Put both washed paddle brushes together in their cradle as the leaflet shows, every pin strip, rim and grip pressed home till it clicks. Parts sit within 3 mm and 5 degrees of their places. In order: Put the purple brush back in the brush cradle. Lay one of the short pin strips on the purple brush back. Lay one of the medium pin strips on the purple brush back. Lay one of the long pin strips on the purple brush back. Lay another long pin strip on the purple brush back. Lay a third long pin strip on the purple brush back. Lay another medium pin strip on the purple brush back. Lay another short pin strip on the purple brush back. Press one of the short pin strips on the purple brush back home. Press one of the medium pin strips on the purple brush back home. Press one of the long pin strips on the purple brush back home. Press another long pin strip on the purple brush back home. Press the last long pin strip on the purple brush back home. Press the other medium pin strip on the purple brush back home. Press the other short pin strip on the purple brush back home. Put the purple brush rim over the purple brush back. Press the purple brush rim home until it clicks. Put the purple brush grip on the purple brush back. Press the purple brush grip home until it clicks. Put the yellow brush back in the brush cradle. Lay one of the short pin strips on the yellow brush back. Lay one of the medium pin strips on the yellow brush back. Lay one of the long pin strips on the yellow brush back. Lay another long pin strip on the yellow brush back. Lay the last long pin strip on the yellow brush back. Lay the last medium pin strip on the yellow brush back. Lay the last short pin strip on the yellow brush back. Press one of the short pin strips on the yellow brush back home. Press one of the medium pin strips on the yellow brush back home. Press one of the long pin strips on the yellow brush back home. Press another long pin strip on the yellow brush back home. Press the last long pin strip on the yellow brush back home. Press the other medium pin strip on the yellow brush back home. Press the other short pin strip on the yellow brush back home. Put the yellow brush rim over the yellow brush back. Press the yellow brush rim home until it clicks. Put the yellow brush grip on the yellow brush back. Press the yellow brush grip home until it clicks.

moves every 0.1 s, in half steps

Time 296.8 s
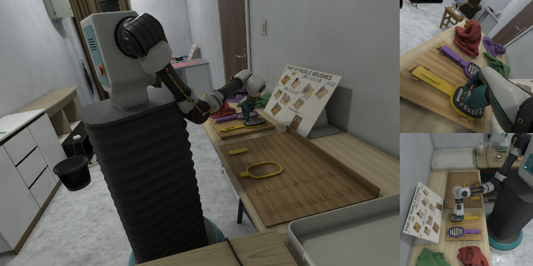C525 R546616520500600500481500598003t516533625i516559625m506544574r490540567l479539560e486574458

R498524499i499502501
R498526499t499500500
Ri499503501
R498522499i499504501
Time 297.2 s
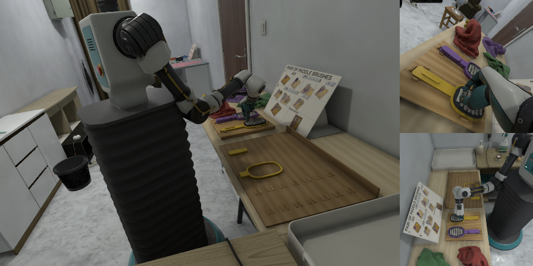C525 R546616520501600501481499598003t515533625i516558625m506543574r490540567l479539560e486574459

R498512499
R498502499i499505501
R498492499t499500500
R500486500i499504501
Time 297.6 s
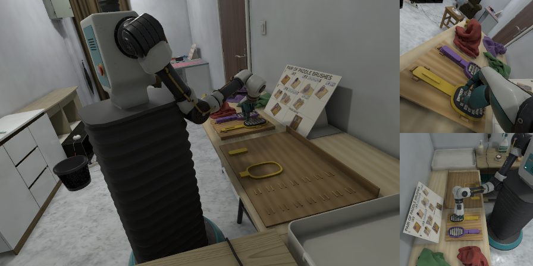C525 R546616520500600500481500598003t515534624i515561626m506543574r490540567l479539560e486574458

R502484501i500501500
R508488503i500499500
R515494503i500498500
R517500504i500499500
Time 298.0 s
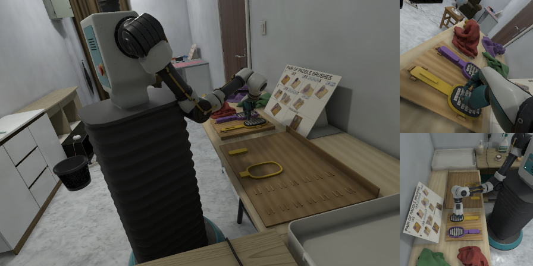C525 R548614520500600500481500598004t514534624i515561626m506543574r490540567l479539560e488573459

R510508503t501500500
R502514501
R497516500
R496520499
